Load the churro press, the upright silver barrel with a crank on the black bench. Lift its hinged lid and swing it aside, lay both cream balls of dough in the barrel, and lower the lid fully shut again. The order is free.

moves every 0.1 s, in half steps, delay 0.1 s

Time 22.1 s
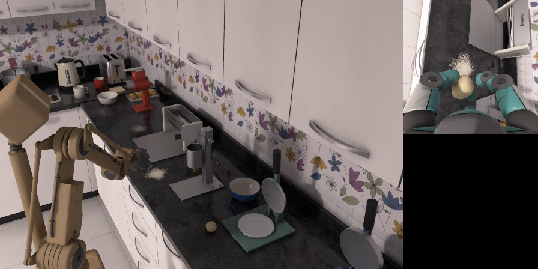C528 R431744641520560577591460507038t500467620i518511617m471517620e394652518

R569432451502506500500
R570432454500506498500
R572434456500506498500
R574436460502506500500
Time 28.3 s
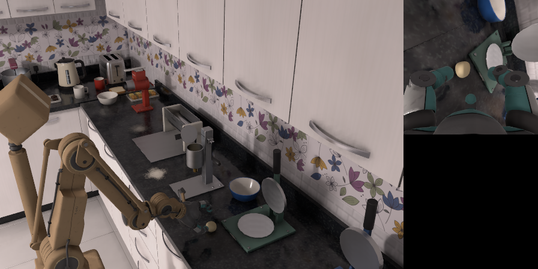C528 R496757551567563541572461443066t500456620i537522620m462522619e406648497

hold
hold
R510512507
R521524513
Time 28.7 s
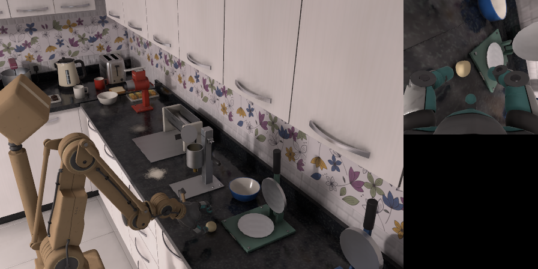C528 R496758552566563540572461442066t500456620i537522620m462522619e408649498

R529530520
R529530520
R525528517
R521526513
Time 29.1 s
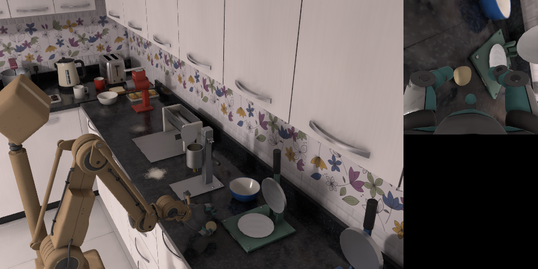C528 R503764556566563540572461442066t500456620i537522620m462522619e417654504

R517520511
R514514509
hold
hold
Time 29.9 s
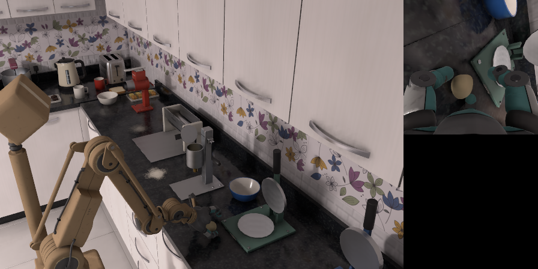C528 R506768558566563540572461442064t500458620i536521620m463521620e422656506

Rt500512500i490494500m510494500
Rt500512500i489494500m510494500
Rt500502500i489494500m501500500
Rt500499499i489493501m499500499
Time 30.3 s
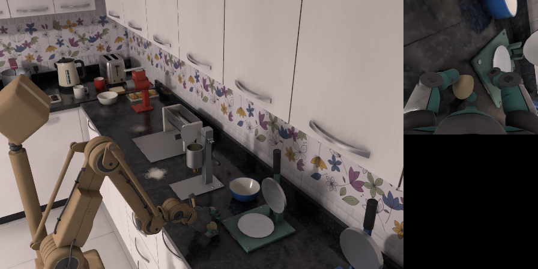C528 R506768558566563540572461442045t500468621i527515620m469518621e421656506

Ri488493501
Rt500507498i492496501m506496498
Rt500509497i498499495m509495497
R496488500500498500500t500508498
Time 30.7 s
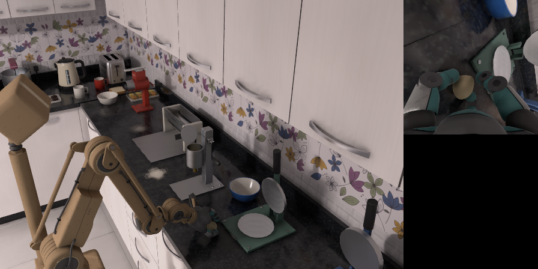C528 R506768558566563540572461442037t500468620i517510622m469518620e422656506

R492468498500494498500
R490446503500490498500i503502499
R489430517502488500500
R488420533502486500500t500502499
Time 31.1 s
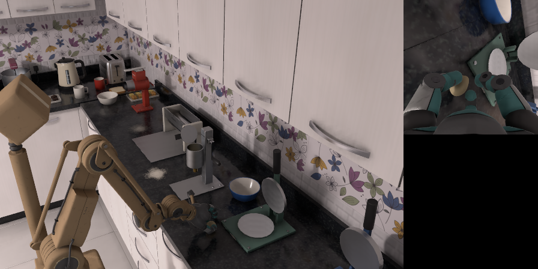C528 R505760559564563544575461446029t500474618i518510617m475514618e412651500

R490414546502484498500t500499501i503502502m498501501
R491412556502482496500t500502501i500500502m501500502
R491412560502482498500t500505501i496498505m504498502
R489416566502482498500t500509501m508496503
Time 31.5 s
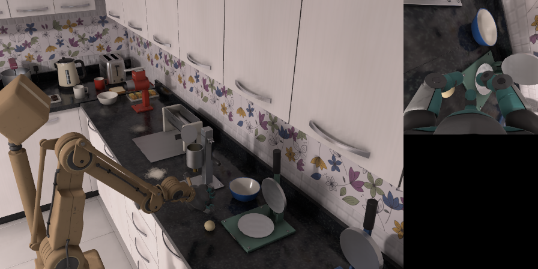C528 R502741569559562552580461455030t500475619i519511619m476514619e400647494

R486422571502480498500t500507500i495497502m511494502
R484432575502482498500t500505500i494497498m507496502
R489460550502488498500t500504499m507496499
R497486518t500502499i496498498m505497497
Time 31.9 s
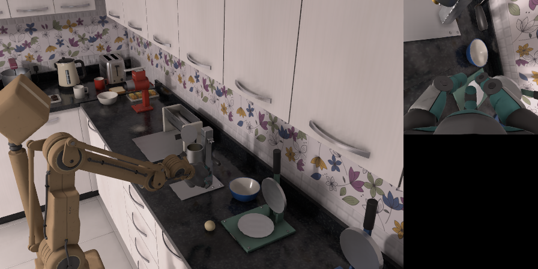C528 R499726584552562559585461466015t500483620i515509622m483510623e396646493

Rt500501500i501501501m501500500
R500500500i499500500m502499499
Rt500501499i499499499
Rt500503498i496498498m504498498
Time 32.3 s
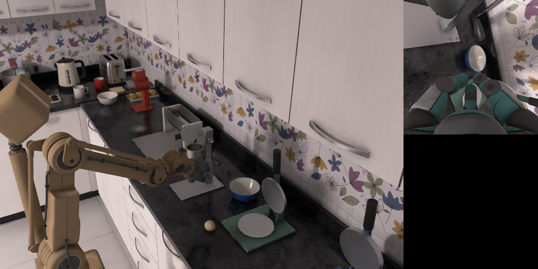C528 R499725585552561560586461466011t500484619i514508622m486508622e397646493

hold
R499508490500502500500t500497500i502501500m499501500
R497522478500506500500t500484503i514508502m486508502
R496534464500510500500t500476502i521512500m475514501
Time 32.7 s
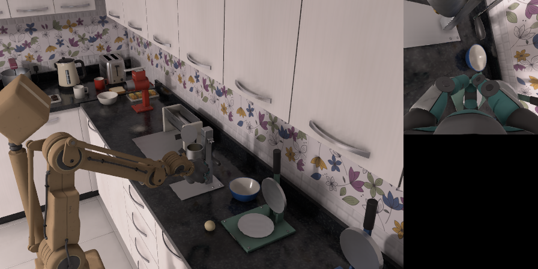C528 R499728583553561559585461465011t500482619i513507621m487508621e397646493

R494544454498512502500t500476501i526515499m475514500
R493554444498514502500t500481500m481511498
R493562440498518502500
R493562438498518502500
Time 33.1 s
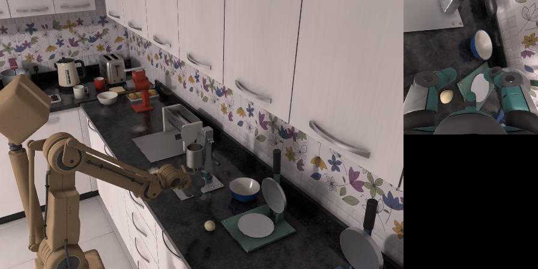C528 R498739571558562553581461456062t500458620i535520620m465520620e398646493

R493556442498516500500
R493550448498514500500
R494544454498512502500
R496538462498512502500
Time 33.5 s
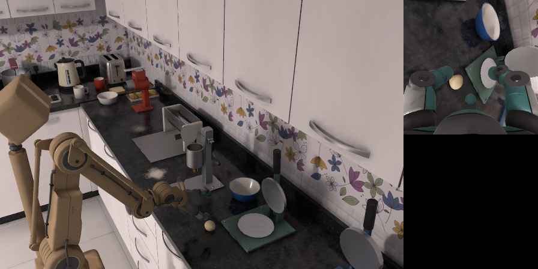C528 R496751559564562546576461448068t500456620i539522620m462522620e402647495

R496532468498510502500
R497526474500506502500
R497520480500506502500
R499510488
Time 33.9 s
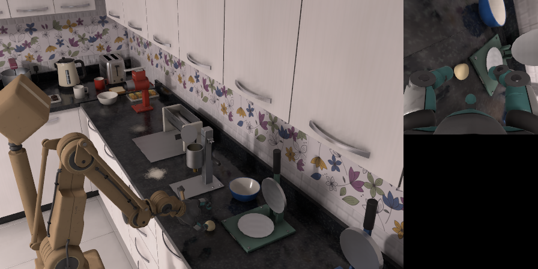C528 R496757553566563542573462443068t500456620i539522620m462522620e406648497

hold
R500500500
hold
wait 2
R510512507
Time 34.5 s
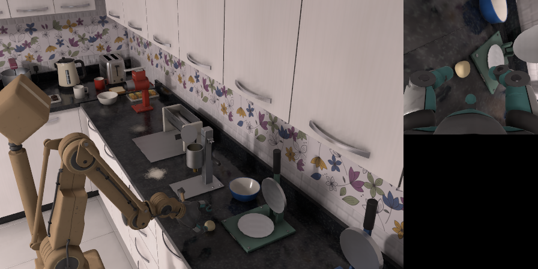C528 R496757553566563541573462443068t500456620i539522620m462522620e406648497

R519524513
R527532517
R529532518
R527530517
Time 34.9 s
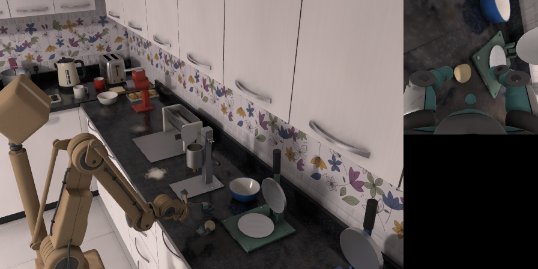C528 R500763556566563541573462443068t500456620i539522620m462522620e415653503

R523526515
R517520513
R514514509
hold
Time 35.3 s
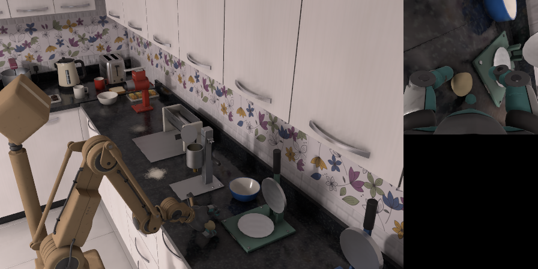C528 R505768559566563541573462443068t500456620i539522620m462522620e421656507

R502502500
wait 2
Rt500502500i498499500m502499500
Rt500506500i495497500m505497500
Rt500509500i492495500m508496500
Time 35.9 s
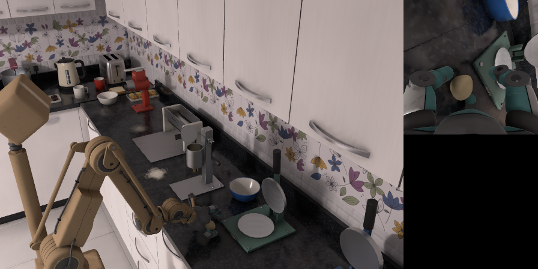C528 R505769559566563541573462443067t500457620i538522620m462522620e422657507

Rt500511500i490494500m509495500
Rt500512500i489494500m510494500
Rt500510500i489494500m509495500
Rt500499499i489493499m500500499
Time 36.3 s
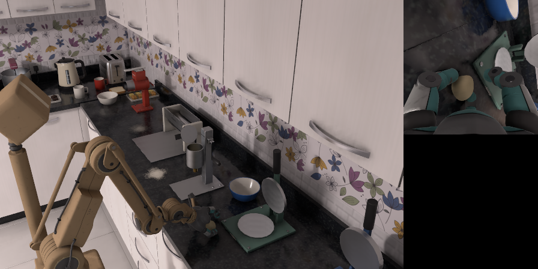C528 R505769559566563541573462443048t500466621i528516620m469518621e422657507

Ri488493502
Rt500502498i489494502m504498498
Rt500510498i496498498m508495498
R498496500i499499494m509495498
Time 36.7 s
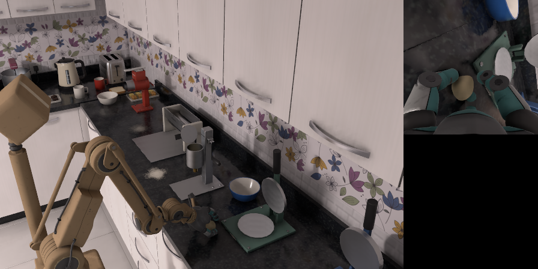C528 R506769559566563541573462443040t500466620i519511624m469518620e422657507

R496478500500496498500t500509498
R492456500500492498500
R488436507500488500500i503502499
R487422521502486500500
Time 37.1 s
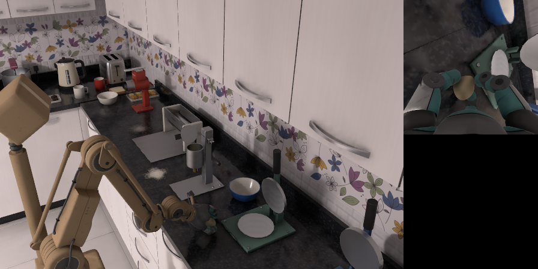C528 R504762559564563544575461446036t500470621i517510617m470517621e414652502

R490416538502486498500
R491412550502484498500
R493412558502482498500
R493412560502482498500
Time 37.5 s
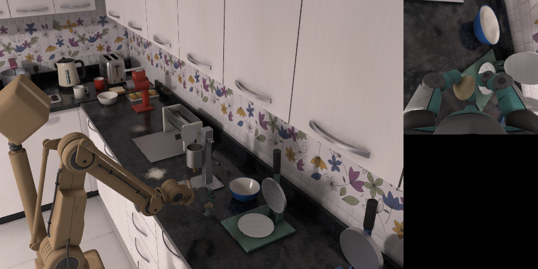C528 R502744568559563551580461455036t500470620i519511617m471517621e401647495

R489418566502482498500
R486424573502482498500
R484432579504482496500
R482440585504482496500
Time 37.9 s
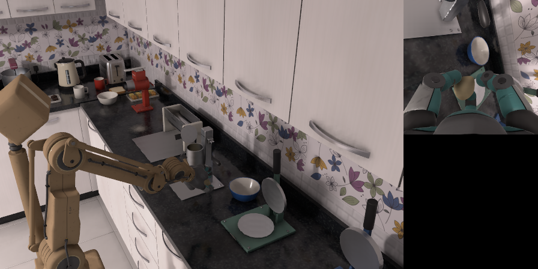C528 R500726583552562559585461466036t500471620i519511617m471517621e396646493

R479448589502482498500
R477454591502484498500
R477460593502484498500
R475462595502484500500
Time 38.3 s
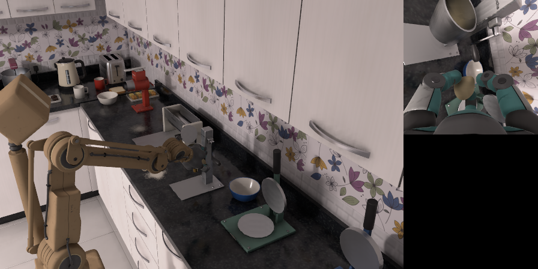C528 R495716603545560566588460476035t500471620i519511617m471516621e398647498

R475466593502484500500
R476470587504484498500
R480480579504484498500
R484492569502486498500
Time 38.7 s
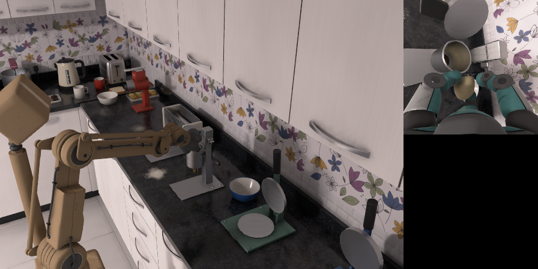C528 R490709623537559571591460486035t500471620i519511617m472516621e402649506

R491512552
R498526534
R501530520
R503526510500498500500
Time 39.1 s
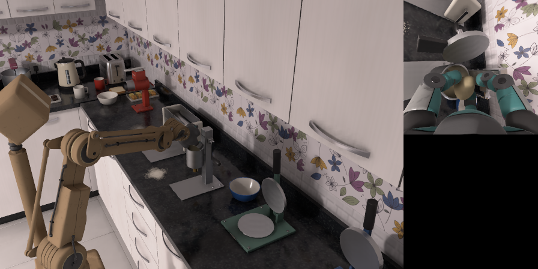C528 R488712633534559573591459490035t500471620i519511617m472516621e406652512

R502514502
hold
hold
Rt500503499m505497498
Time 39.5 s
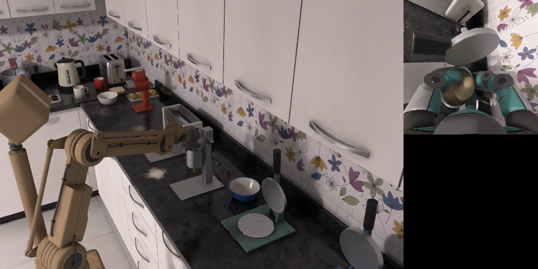C528 R489715634534559574591459491035t500471620i519511617m472516621e406653513

R500500500t500501499m502499499
Rt500499500m499500500
Ri501501500
Rt500499500m499501500
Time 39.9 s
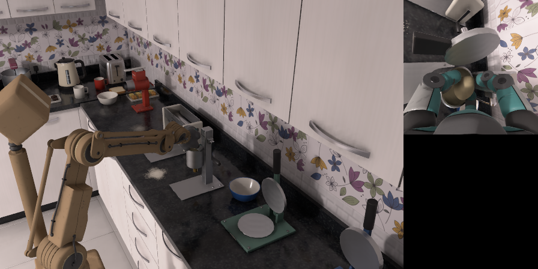C528 R489715634534559574591459491037t500469620i519511617m470517621e406653513

Ri502501500
Rt500497499i503502500m498501499
Rt500493499i509505501m495503499
Rt500491499i512507502m493504499
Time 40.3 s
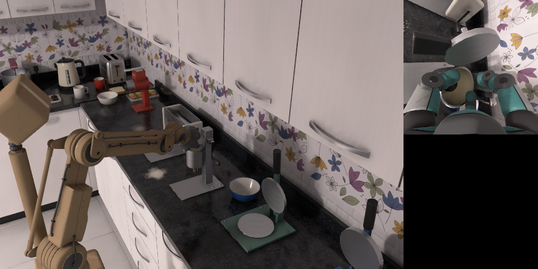C528 R489715634534559574591459491043t500467620i522513617m469518620e406653513

Ri512507502
Ri509505502m495503500
Rt500496501m496503500
R498498498m496502500
